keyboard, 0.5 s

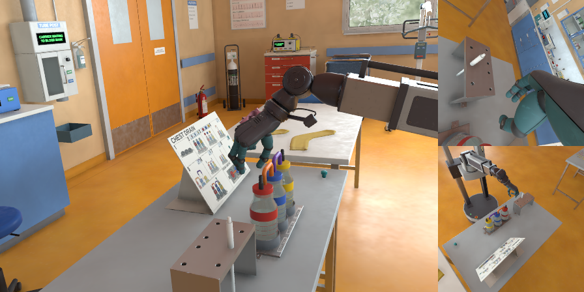R 56 332 886, -11 96 26, -93 -1 -38, 36, tips 15 22 121, 24 73 123, 6 73 123, -8 32 79, -18 32 70. Base. Camera 1374, -2 30 95, 100 6 0

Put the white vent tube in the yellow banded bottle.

> a40 f17 s103 i1 q10
